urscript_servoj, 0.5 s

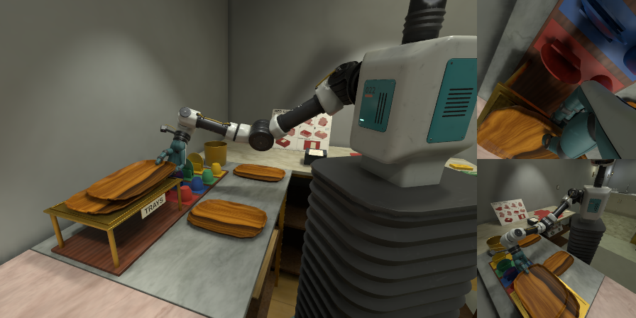R joints 43 32 62 66 -91 111, 627 -356 145, 49 85 -16, -6 -15 -99, 8, tips 16 21 124, 20 44 123, 4 45 122, -12 51 119, -27 52 109. Torso joints 378. Base. Camera 493 438 445, -19 -93 -32, -98 19 2
servoj([0.7543, 0.5623, 1.0855, 1.1544, -1.5948, 1.9385])
rq_move(233)
set_thumb([0.016, 0.021, 0.124])
set_index([0.020, 0.044, 0.123])
set_middle([0.004, 0.045, 0.122])
set_ring([-0.012, 0.051, 0.119])
set_little([-0.027, 0.052, 0.109])
set_torso([0.378])
set_base([0.000, 0.000, 0.0000])

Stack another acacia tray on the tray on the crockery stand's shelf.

servoj([0.7739, 0.5571, 1.1252, 1.0917, -1.6557, 2.0003])
rq_move(173)
set_thumb([0.015, 0.024, 0.124])
set_index([0.021, 0.070, 0.125])
set_middle([0.004, 0.069, 0.125])
set_ring([-0.012, 0.069, 0.122])
set_little([-0.028, 0.072, 0.109])
set_base([0.000, 0.000, 0.0003])
